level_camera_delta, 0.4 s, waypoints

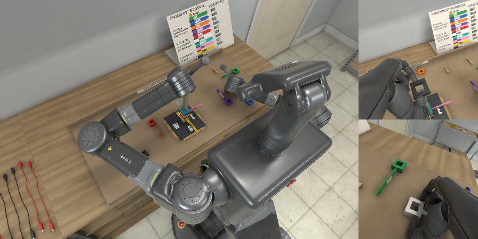R 302 987 829, -19 93 31, 86 0 52, 25, tips 17 19 106, 16 74 108, 6 43 74, -10 40 66, -22 39 59. L 34 700 605, 36 90 24, 57 -1 -82, 18, tips 18 -24 106, 17 -68 107, 6 -45 63, -10 -43 56, -22 -42 51. Base. Camera 1004, 1 85 53, 100 -1 0

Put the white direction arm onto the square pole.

R499502499500500500501t500500500i500499500m500500500r500500500l500501499 L501609500500500500485t500498498i501506498m500501501r500500500l500500500 B500500500
